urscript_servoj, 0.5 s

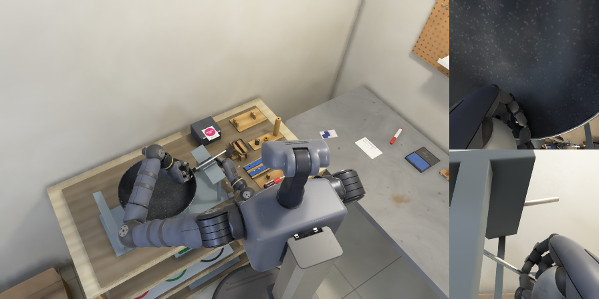R joints 20 12 -66 82 -96 -45 151, 539 90 108, 72 62 -31, 55 -24 80, 0, tips 18 40 106, 19 55 107, 7 45 63, -11 43 56, -22 42 51. L joints 37 52 -34 103 92 -93 163, 483 204 179, 27 -83 -48, 56 -27 78, 0, tips 18 -35 106, 19 -54 107, 6 -43 66, -10 -40 58, -21 -40 53. Torso joints 729. Base. Camera -417 386 1478, 58 -22 -78, -33 -94 2
servoj([0.3537, 0.2152, -1.1511, 1.4398, -1.6820, -0.7798, 2.6280]) # right
rq_move(255) # right
set_thumb([0.018, 0.040, 0.106]) # right
set_index([0.019, 0.055, 0.107]) # right
set_middle([0.007, 0.045, 0.063]) # right
set_ring([-0.011, 0.043, 0.056]) # right
set_little([-0.022, 0.042, 0.051]) # right
servoj([0.6531, 0.9008, -0.5983, 1.8016, 1.5976, -1.6308, 2.8493]) # left
rq_move(255) # left
set_thumb([0.018, -0.035, 0.106]) # left
set_index([0.019, -0.054, 0.107]) # left
set_middle([0.006, -0.043, 0.066]) # left
set_ring([-0.010, -0.040, 0.058]) # left
set_little([-0.021, -0.040, 0.053]) # left
set_torso([0.729])
set_base([0.000, 0.000, 0.0000])

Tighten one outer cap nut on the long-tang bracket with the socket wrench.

servoj([0.4111, 0.3237, -1.0817, 1.6641, -0.8290, -0.4968, 1.9682]) # right
set_thumb([0.023, 0.064, 0.089]) # right
set_index([0.027, 0.025, 0.075]) # right
set_ring([-0.010, 0.043, 0.056]) # right
servoj([0.5760, 0.9836, -0.6023, 1.9942, 1.3514, -1.4506, 2.6026]) # left
set_thumb([0.018, -0.042, 0.103]) # left
set_index([0.020, -0.048, 0.104]) # left
set_middle([0.006, -0.044, 0.063]) # left
set_ring([-0.011, -0.042, 0.057]) # left
set_little([-0.021, -0.042, 0.051]) # left
